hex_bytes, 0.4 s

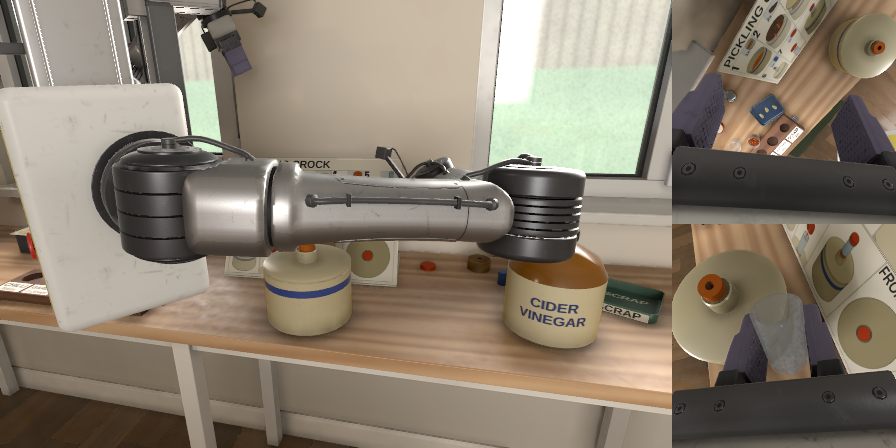R 50 265 815, -80 47 36, 41 0 91, 33. L -219 -38 1010, 36 93 10, 26 0 -96, 94. Base. Camera 466, -1 33 95, 100 3 0

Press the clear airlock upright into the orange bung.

A115669DE751BA1835B6C80080080080080080000A800800800
